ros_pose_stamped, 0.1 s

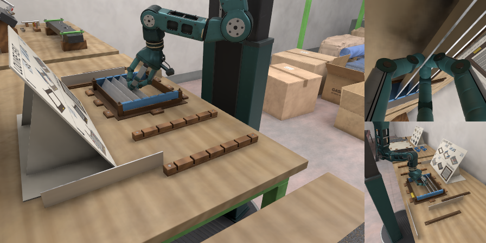R 215 -200 40, 50 -30 -81, 80 -21 57, 0, tips 0 -10 152, 6 3 150, -5 3 151. Base. Camera 794 558 399, -66 -59 -47, -67 74 1
pose: {position: {x: 0.2152, y: -0.1998, z: 0.0397}, orientation: {x: 0.768, y: 0.562, z: 0.121, w: 0.282}}
gripper: {position: 0.0000}
thumb: {thumb_x: 0.0000, thumb_y: -0.0102, thumb_z: 0.1524}
index: {index_x: 0.0056, index_y: 0.0032, index_z: 0.1505}
middle: {middle_x: -0.0053, middle_y: 0.0030, middle_z: 0.1512}
base: {forward: 0.0000, left: 0.0000, turn_left: 0.000}

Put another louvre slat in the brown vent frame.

pose: {position: {x: 0.2150, y: -0.1997, z: 0.0400}, orientation: {x: 0.768, y: 0.562, z: 0.121, w: 0.282}}
thumb: {thumb_x: 0.0000, thumb_y: -0.0102, thumb_z: 0.1514}
index: {index_x: 0.0046, index_y: 0.0032, index_z: 0.1505}
middle: {middle_x: -0.0043, middle_y: 0.0030, middle_z: 0.1512}
